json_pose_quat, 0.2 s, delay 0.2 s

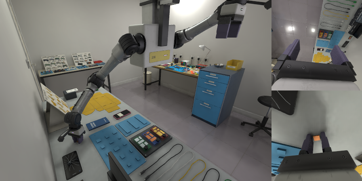R -7 -632 812, -1 -1 -100, -81 -59 1, 26. L 508 -52 1435, 0 0 -100, 0 -100 0, 94. Base. Camera 752 -704 1449, -74 54 -40, 59 80 -2
{"right": {"position": [-0.007, -0.632, 0.812], "rotation": [0.004, 0.890, -0.455, -0.002], "gripper": 0.026}, "left": {"position": [0.508, -0.052, 1.435], "rotation": [0.000, -1.000, 0.000, 0.000], "gripper": 0.094}, "base": [0.000, 0.000, 0.000]}

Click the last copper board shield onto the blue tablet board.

{"right": {"position": [-0.007, -0.632, 0.811], "rotation": [0.005, 0.890, -0.456, -0.002], "gripper": 0.007}}
